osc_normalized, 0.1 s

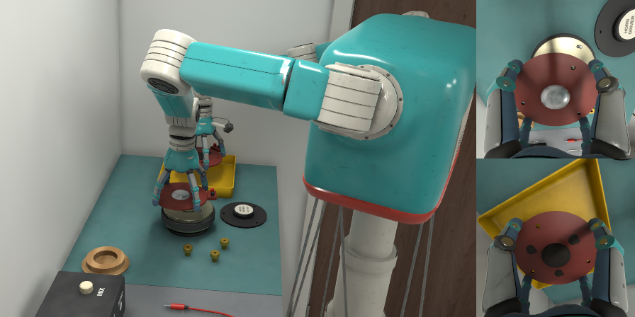R 544 -185 77, 0 0 -100, 72 70 0, 124, tips 0 -69 124, 69 0 124, 0 68 124, -69 0 124. L 451 73 103, 0 0 -100, -45 -89 1, 124, tips 0 69 124, 68 0 124, 0 -68 124, -69 0 124. Base. Camera -169 1128 801, 37 -82 -44, -90 -44 7

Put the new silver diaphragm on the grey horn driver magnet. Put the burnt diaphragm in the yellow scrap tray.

[0.000, 0.000, 0.000, 0.000, 0.000, 0.000, -0.73, 0.000, 0.000, 0.000, 0.000, 0.000, 0.000, 0.000, 0.000, 0.000, 0.000, 0.000, 0.000, 0.002, -0.005, -0.013, 0.000, 0.000, 0.000, -0.73, 0.000, 0.000, 0.000, 0.000, 0.000, 0.000, 0.000, 0.000, 0.000, 0.000, 0.000, 0.000, 0.000, 0.000, 0.000]
